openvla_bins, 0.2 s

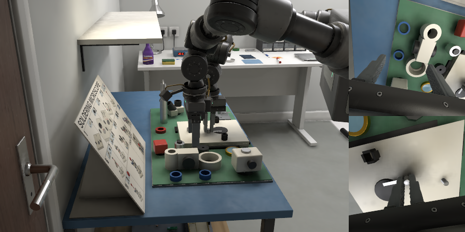R 126 45 1312, 0 93 36, -100 3 -8, 11. L 56 56 1042, 1 93 37, -8 -37 92, 81. Camera 1360, -1 -93 -37

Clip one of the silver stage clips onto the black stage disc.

128 132 129 128 128 128 1 128 128 128 128 128 128 189
